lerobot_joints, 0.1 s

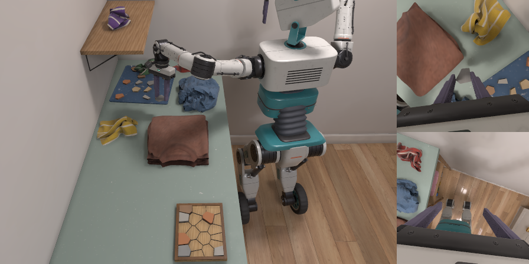R joints 154 8 -117 74 -27 99 -125, 372 -30 374, 0 0 -100, 0 -100 0, 128. L joints 55 134 -64 107 105 -86 114, 133 633 131, -10 9 -99, 70 72 0, 46. Torso joints 271. Base. Camera -1180 709 1060, 73 -15 -67, -20 -98 0
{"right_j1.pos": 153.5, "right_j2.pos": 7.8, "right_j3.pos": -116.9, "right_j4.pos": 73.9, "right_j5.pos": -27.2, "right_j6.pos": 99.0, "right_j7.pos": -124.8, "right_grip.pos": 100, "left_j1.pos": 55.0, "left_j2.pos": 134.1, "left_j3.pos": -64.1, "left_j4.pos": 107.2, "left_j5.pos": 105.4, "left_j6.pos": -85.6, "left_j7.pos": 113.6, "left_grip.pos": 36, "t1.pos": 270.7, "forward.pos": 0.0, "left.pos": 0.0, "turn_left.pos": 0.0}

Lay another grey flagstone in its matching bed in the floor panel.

{"right_j1.pos": 153.6, "right_j2.pos": 7.9, "right_j3.pos": -116.9, "right_j4.pos": 74.0, "right_j5.pos": -27.2, "right_j6.pos": 98.9, "right_j7.pos": -124.8, "right_grip.pos": 100, "left_j1.pos": 55.1, "left_j2.pos": 134.4, "left_j3.pos": -64.2, "left_j4.pos": 107.3, "left_j5.pos": 105.4, "left_j6.pos": -85.5, "left_j7.pos": 113.5, "left_grip.pos": 28, "t1.pos": 270.7, "forward.pos": -42.0, "left.pos": -2.3, "turn_left.pos": 6.0}
